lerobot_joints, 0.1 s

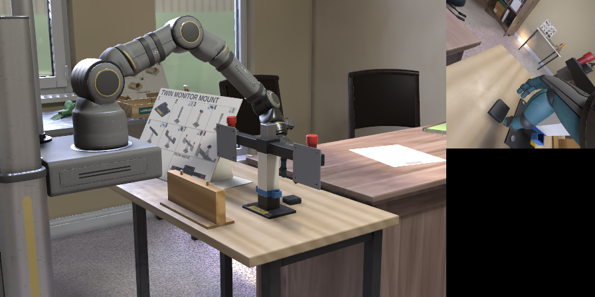R joints -3 60 -11 77 -37 51 118, 543 -141 76, 0 0 -100, -8 -100 0, 52, tips 12 7 104, 20 71 105, 6 71 105. Torso joints 589. Base. Camera -487 -1387 514, 53 82 -22, 84 -55 -2
{"j1.pos": -3.4, "j2.pos": 59.9, "j3.pos": -11.0, "j4.pos": 77.3, "j5.pos": -36.5, "j6.pos": 51.2, "j7.pos": 117.7, "grip.pos": 64, "thumb_x.pos": 12.3, "thumb_y.pos": 7.0, "thumb_z.pos": 104.2, "index_x.pos": 20.1, "index_y.pos": 71.4, "index_z.pos": 105.1, "middle_x.pos": 5.8, "middle_y.pos": 71.4, "middle_z.pos": 105.3, "t1.pos": 589.3, "forward.pos": 0.0, "left.pos": 0.0, "turn_left.pos": 0.0}

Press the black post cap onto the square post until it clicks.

{"j1.pos": -3.5, "j2.pos": 64.0, "j3.pos": -11.3, "j4.pos": 74.9, "j5.pos": -36.5, "j6.pos": 49.8, "j7.pos": 118.9, "grip.pos": 64, "thumb_x.pos": 12.3, "thumb_y.pos": 6.7, "thumb_z.pos": 104.2, "index_x.pos": 20.1, "index_y.pos": 71.2, "index_z.pos": 105.1, "middle_x.pos": 5.8, "middle_y.pos": 71.5, "middle_z.pos": 105.4, "t1.pos": 589.3, "forward.pos": 0.1, "left.pos": 0.2, "turn_left.pos": 0.0}
